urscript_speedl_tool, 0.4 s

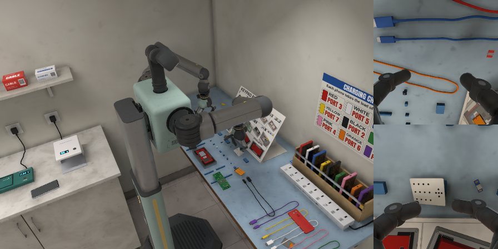R 188 1186 1350, -1 100 0, -51 0 86, 36, tips 0 -27 129, 23 102 129, 0 26 131, -23 99 132. L 14 1143 1647, 0 100 1, 90 0 43, 64, tips 0 41 140, 23 -101 130, 0 -40 141, -23 -103 129. Base. Camera 2066, -6 59 81, 99 10 0

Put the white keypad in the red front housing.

speedl(in_tool([0.000, 0.000, 0.000, 0.00, 0.00, 0.00]), a=5) # right
rq_move(157) # right
set_thumb([0.000, -0.004, 0.001]) # right
set_index([0.000, 0.000, 0.000]) # right
set_middle([0.000, 0.003, 0.001]) # right
set_ring([0.000, 0.000, 0.000]) # right
speedl(in_tool([0.000, 0.000, 0.000, 0.00, 0.00, 0.00]), a=5) # left
rq_move(127) # left
set_thumb([0.000, 0.000, 0.000]) # left
set_index([0.000, 0.000, 0.000]) # left
set_middle([0.000, 0.000, 0.000]) # left
set_ring([0.000, 0.000, 0.000]) # left
set_base([0.000, 0.000, 0.000])
